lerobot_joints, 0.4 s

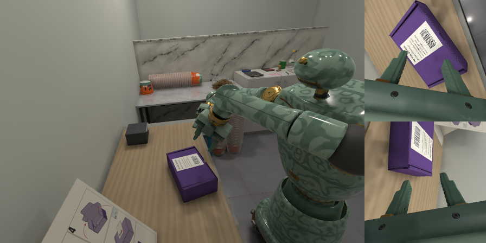R joints 61 75 -36 131 -118 43 -87, 563 -215 137, 68 61 -41, 31 26 91, 50. L joints 135 14 -96 86 -98 81 -90, 592 -42 185, 27 -33 -91, -59 69 -42, 60. Torso joints 144. Base. Camera 774 467 567, -18 -86 -47, -97 24 -6
{"right_j1.pos": 61.2, "right_j2.pos": 75.5, "right_j3.pos": -36.5, "right_j4.pos": 131.3, "right_j5.pos": -117.7, "right_j6.pos": 43.0, "right_j7.pos": -86.6, "right_grip.pos": 45, "left_j1.pos": 134.7, "left_j2.pos": 14.0, "left_j3.pos": -96.1, "left_j4.pos": 86.0, "left_j5.pos": -97.7, "left_j6.pos": 81.4, "left_j7.pos": -90.2, "left_grip.pos": 55, "t1.pos": 143.8, "forward.pos": 0.0, "left.pos": 0.0, "turn_left.pos": 0.0}

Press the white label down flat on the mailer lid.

{"right_j1.pos": 61.3, "right_j2.pos": 75.5, "right_j3.pos": -36.5, "right_j4.pos": 131.4, "right_j5.pos": -117.9, "right_j6.pos": 43.1, "right_j7.pos": -86.5, "right_grip.pos": 45, "left_j1.pos": 136.4, "left_j2.pos": 15.6, "left_j3.pos": -95.5, "left_j4.pos": 86.8, "left_j5.pos": -96.7, "left_j6.pos": 83.2, "left_j7.pos": -91.5, "left_grip.pos": 55, "t1.pos": 143.7, "forward.pos": -0.1, "left.pos": 0.1, "turn_left.pos": 0.0}
